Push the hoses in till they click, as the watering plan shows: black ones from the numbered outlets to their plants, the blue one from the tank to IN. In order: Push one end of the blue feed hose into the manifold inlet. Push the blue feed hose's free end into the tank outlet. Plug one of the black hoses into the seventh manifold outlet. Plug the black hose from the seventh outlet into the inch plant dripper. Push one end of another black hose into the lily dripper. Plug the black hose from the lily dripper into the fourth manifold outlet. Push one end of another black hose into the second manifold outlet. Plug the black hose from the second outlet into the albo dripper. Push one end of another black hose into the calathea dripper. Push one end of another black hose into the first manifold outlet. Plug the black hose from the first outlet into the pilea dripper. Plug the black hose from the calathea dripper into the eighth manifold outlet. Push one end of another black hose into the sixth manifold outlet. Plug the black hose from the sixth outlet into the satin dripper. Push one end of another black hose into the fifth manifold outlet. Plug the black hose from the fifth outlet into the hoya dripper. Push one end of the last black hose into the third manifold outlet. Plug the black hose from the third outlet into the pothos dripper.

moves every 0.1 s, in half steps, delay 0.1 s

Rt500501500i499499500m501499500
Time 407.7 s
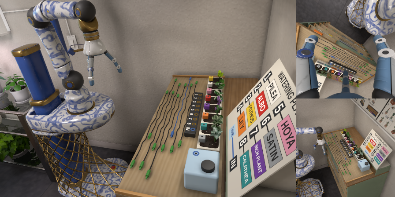C530 R443582456501600500525499597142t500418647i571541647m429541647e376525502

Rt500504500i494496501m506496501
Rt500513503i478487506m522487506
Rt500514503i476487505m524487505
Rt500514503i476487504m524487504
Rt500511501i476487500m524487500
Rt500510500i477486498m523486498
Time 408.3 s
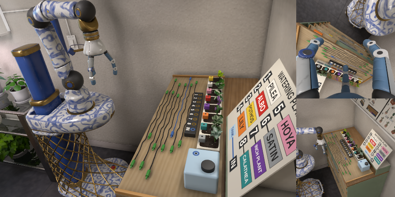C530 R443582456501600500525499597103t500433650i548528652m452528652e376525502

Rt500509499i477486496m523486496
Rt500510498i479488495m521488495
Rt500513497
hold
hold
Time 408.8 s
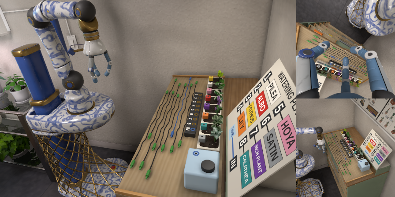C530 R443582456501600500525499597044t500449648i517510648m483510648e376525502

hold
Ri499499500m501499500
B503501500
B509502499
B518505497
B527507496
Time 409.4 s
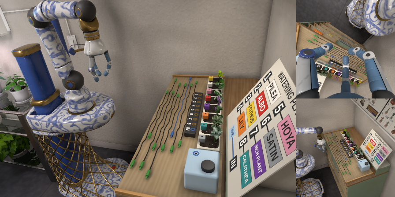C530 R444582456501600500525499597034t500455647i513508647m487508647e378525502

B534509495
B540510494
B543511494
B545512494
B545512494
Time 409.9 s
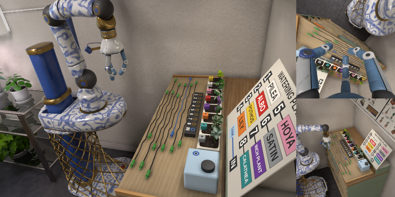C530 R463582455501600500527499596034t500455647i513508647m487508647e397525502

B542511494
B537510495
B530508496
B523506497
B514503498
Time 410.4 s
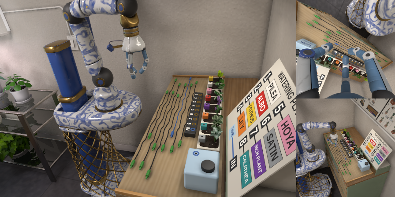C530 R483582453500600500529500596034t500455647i513508647m487508647e419525501

hold
hold
hold
hold
hold
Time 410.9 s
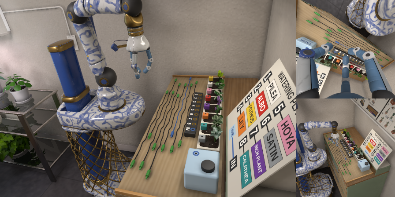C530 R487582453501600500529499596034t500455647i513508647m487508647e422525501

hold
R500496500
R500486500e500486500
R500470500e500468500
R500456500e500456500
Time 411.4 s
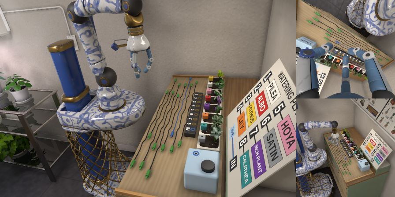C530 R487581453501600500529499596034t500455647i513508647m487508647e422525501

R500448500e500456500
R500448500e500458500
R500456500e500458500
R500462500e500458500
R500470500e500458500
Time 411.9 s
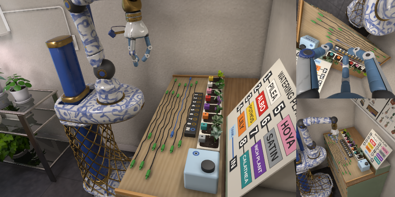C530 R486568453501600500529500596034t500455647i513508647m487508647e422513501

Re500476500
hold
hold
hold
hold
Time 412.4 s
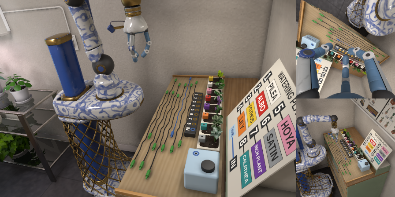C530 R486564453501600500529499596034t500455647i513508647m487508647e422508501

hold
R510506499498500501500
R532524494496500501500e532494504
R559552490491498502500e562492508
R579586486491498502500e585496502
R587620480494498502500
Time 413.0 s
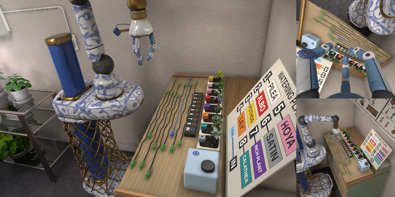C530 R493570452499600497529503596034t500455647i513508647m487508647e429507502

R583642478500498500500
R570650481506500498500e595516452
R549640487509502495500e571520441
R529610491509504492500e545520447
R516566500e524512470
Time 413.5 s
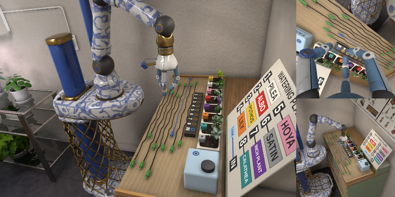C530 R513606447498600500529501596034t500455647i513508647m487508647e456510492

R507528502
R501506502500500497500
hold
hold
R500518500
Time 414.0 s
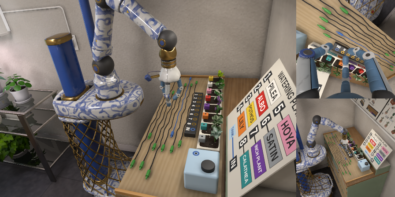C530 R515614447500600502529498596034t500455647i513508647m487508647e459512488

R500538500
R500554500
R500566500
R500574500
R500580500
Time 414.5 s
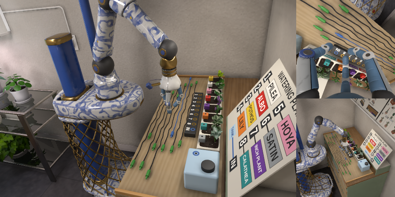C530 R515625447500600502530498596034t500455647i513508647m487508647e464514484

R500574500
R500564500
R498550501499500498500
R498538501
R500520500
